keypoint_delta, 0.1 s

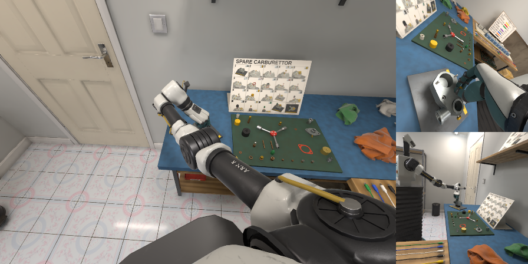R 20 588 532, 5 100 -1, 96 -6 -29, 2, tips 23 39 124, 23 54 125, 6 58 125, -10 43 56, -22 42 51. Base. Head -26 49. Camera 694, 0 76 65, 100 0 0

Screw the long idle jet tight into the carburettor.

R500500499488501502508500497t497494500i500507500m500504500r500500501l501499501 B500500500 E501500
